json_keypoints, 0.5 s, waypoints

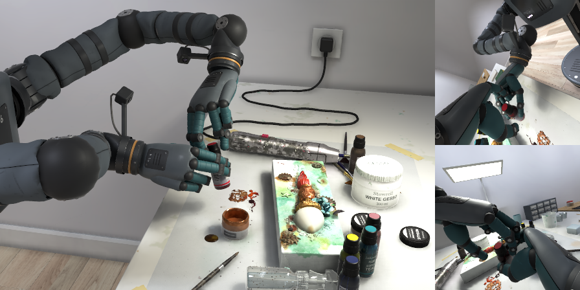R 472 121 89, 70 55 -46, 71 -61 35, 20, tips 17 25 125, 22 59 125, 7 60 125, -10 43 56, -22 41 51. L 461 138 118, 25 -21 -94, 36 93 -12, 51, tips 16 -14 124, 24 -79 125, 7 -81 123, -10 -40 63, -21 -40 58. Camera 620 -708 548, -16 88 -44, 98 19 1
{"right": {"points": [388.1, 55.6, 145.1, 457.5, 133.5, 82.5, 485.9, 109.2, 96.5], "thumb": [17.2, 24.6, 125.0], "index": [22.2, 58.7, 125.1], "middle": [7.0, 60.2, 124.8], "ring": [-10.1, 43.0, 55.8], "little": [-21.7, 41.4, 51.2]}, "left": {"points": [430.3, 163.3, 231.5, 473.3, 170.4, 114.2, 448.1, 104.7, 122.4], "thumb": [15.6, -14.4, 124.1], "index": [23.9, -79.4, 125.3], "middle": [7.0, -81.0, 123.2], "ring": [-9.8, -39.8, 63.1], "little": [-21.2, -39.5, 58.0]}}

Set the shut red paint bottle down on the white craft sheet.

{"right": {"points": [387.6, 58.9, 144.6, 461.6, 132.4, 84.1, 479.8, 117.1, 93.0], "thumb": [19.0, 61.1, 111.3], "index": [20.3, 42.7, 118.5], "middle": [5.4, 43.7, 116.9], "ring": [-10.2, 43.3, 55.5], "little": [-21.1, 40.9, 51.6]}, "left": {"points": [426.5, 164.5, 246.8, 470.2, 173.9, 129.1, 444.3, 102.9, 138.5], "thumb": [15.4, -14.0, 124.5], "index": [23.6, -79.3, 125.3], "middle": [6.1, -90.0, 125.2], "ring": [-9.8, -40.4, 65.6], "little": [-21.0, -39.1, 59.6]}}
